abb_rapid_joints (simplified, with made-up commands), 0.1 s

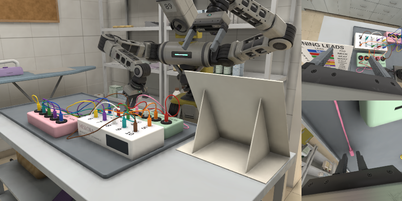R joints 104 20 -115 107 -82 94 1, 367 -142 37, -7 -46 -89, 99 -15 -1, 27. L joints 124 61 -88 98 -85 84 25, 503 283 339, 60 -16 -79, -25 -97 0, 110. Torso joints 368. Base. Camera 1294 659 388, -78 -57 -26, -58 81 -2
T_ROB_R: MoveAbsJ [104.1,20.1,-115.4,107.3,-81.9,94.5,1.2], v10, fine, tool0;
T_ROB_R: g_MoveTo 27.0;
T_ROB_L: MoveAbsJ [123.9,61.2,-88.3,98.4,-84.5,83.8,25.0], v10, fine, tool0;
T_ROB_L: g_MoveTo 110.0;
Set_torso [368.2];
Set_base [0.0,0.0,0.0];

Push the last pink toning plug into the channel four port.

T_ROB_R: MoveAbsJ [102.5,19.2,-116.5,106.4,-83.2,93.7,1.7], v100, fine, tool0;
T_ROB_L: MoveAbsJ [123.9,61.2,-88.3,98.4,-84.5,83.7,24.9], v10, fine, tool0;
